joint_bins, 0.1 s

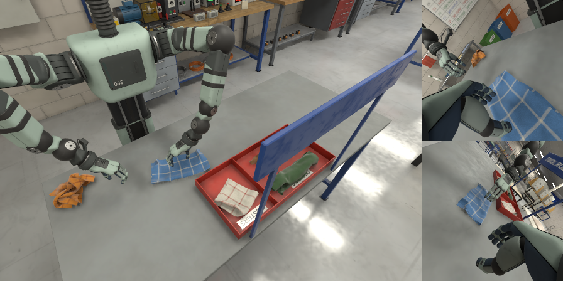R joints 128 28 -13 136 -31 13 -95, 339 -192 101, 0 -1 -100, 53 85 -1, 40, tips 12 13 104, 17 66 106, 4 65 105, -10 66 102. L joints 111 14 21 110 -10 -16 -107, 369 56 62, 0 0 -100, 29 96 0, 55, tips 13 -6 104, 18 -73 105, 3 -73 105, -11 -74 102. Torso joints 835. Base. Camera 922 -155 770, -58 39 -72, 57 82 -1

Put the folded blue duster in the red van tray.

128 128 128 128 128 128 128 127 128 128 128 128 128 128 128 128 128 128 128 128 124 127 127 125 127 128 126 174 128 128 128 128 128 128 128 128 128 128 128 128 128 128 128 128
